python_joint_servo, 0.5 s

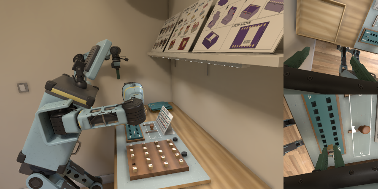R joints 125 18 -81 110 98 -98 3, 412 -22 127, 0 0 -100, 100 0 0, 16. L joints 37 134 16 104 139 -98 21, 358 394 352, 0 0 -100, 0 -100 0, 110. Torso joints 367. Base. Camera 326 -1093 554, 14 96 -24, 98 -16 -8
right.servo_j([2.175, 0.313, -1.421, 1.911, 1.707, -1.713, 0.047])
right.gripper.move(0.016)
left.servo_j([0.650, 2.343, 0.272, 1.822, 2.425, -1.703, 0.371])
left.gripper.move(0.110)
torso.move(0.367)
base.move(0.000, 0.000, 0.000)

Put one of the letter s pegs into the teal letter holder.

right.servo_j([2.189, -0.033, -1.453, 1.537, 1.665, -1.691, 0.008])
right.gripper.move(0.000)
left.servo_j([0.650, 2.344, 0.272, 1.821, 2.427, -1.704, 0.371])
